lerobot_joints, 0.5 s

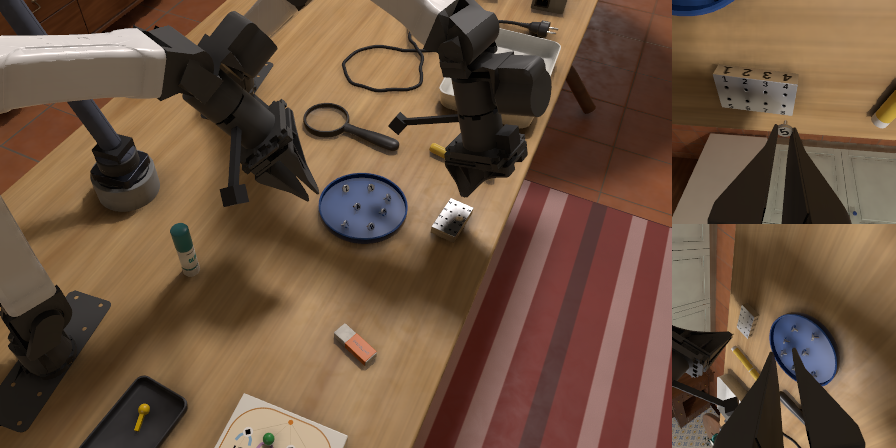R joints 62 1 111 37 116 -62, 330 -28 141, 61 20 -77, -68 -37 -63, 15. L joints 20 42 62 54 89 0, 528 129 55, 34 -15 -93, 34 94 -2, 11. Camera 541 -538 732, -20 61 -77, 95 32 0
{"right_j1.pos": 61.9, "right_j2.pos": 1.5, "right_j3.pos": 110.8, "right_j4.pos": 36.6, "right_j5.pos": 116.2, "right_j6.pos": -61.8, "right_grip.pos": 20, "left_j1.pos": 19.6, "left_j2.pos": 42.0, "left_j3.pos": 62.3, "left_j4.pos": 54.1, "left_j5.pos": 88.7, "left_j6.pos": 0.4, "left_grip.pos": 15}

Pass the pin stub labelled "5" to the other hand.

{"right_j1.pos": 61.9, "right_j2.pos": 1.5, "right_j3.pos": 110.9, "right_j4.pos": 36.6, "right_j5.pos": 116.2, "right_j6.pos": -61.8, "right_grip.pos": 20, "left_j1.pos": 19.6, "left_j2.pos": 45.9, "left_j3.pos": 58.1, "left_j4.pos": 56.7, "left_j5.pos": 88.7, "left_j6.pos": 0.5, "left_grip.pos": 9}
